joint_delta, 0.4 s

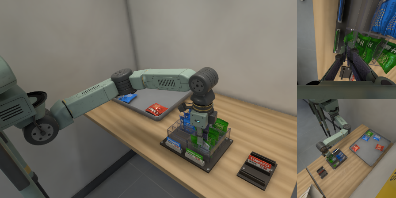R joints 7 96 79 80 86 103 170, 621 -427 912, 0 1 -100, 98 20 0, 2. Torso joints 620. Base. Camera 156 -702 1438, 56 64 -53, 70 -71 -12

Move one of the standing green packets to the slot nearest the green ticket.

R499557511480446496502498 T498 B500500500
